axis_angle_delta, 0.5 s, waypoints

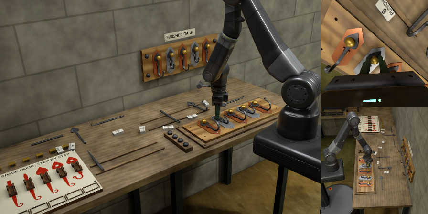R 442 9 846, 0 0 -100, 58 -81 0, 24. Base. Camera -457 1108 1572, 69 -58 -43, -66 -75 -5

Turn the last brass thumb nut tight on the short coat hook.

position: 0.0 0.0 -0.1; rotation: 0.00 0.01 -1.00 12.0; gripper: 3.9
base: 0.0 0.0 0.0
